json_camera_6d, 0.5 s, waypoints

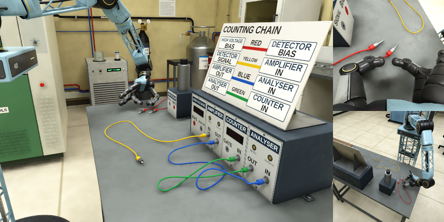R -117 -37 1262, 5 84 -54, -97 -8 -23, 16, tips 0 -21 158, 30 125 157, 0 18 160, -30 122 160. Camera 418, 0 -94 -33
{"arm": {"position": [-0.117, -0.037, 1.262], "rotation": [0.235, -0.533, -0.813, -0.971, -0.084, -0.226], "gripper": 0.016, "thumb": [0.000, -0.021, 0.158], "index": [0.030, 0.125, 0.157], "middle": [0.000, 0.018, 0.160], "ring": [-0.030, 0.122, 0.160]}}

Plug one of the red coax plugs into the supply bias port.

{"arm": {"position": [-0.117, -0.031, 1.255], "rotation": [0.236, -0.532, -0.813, -0.970, -0.084, -0.226], "gripper": 0.033, "thumb": [0.000, -0.030, 0.158], "index": [0.030, 0.125, 0.156], "middle": [0.000, 0.027, 0.160], "ring": [-0.030, 0.125, 0.156]}}
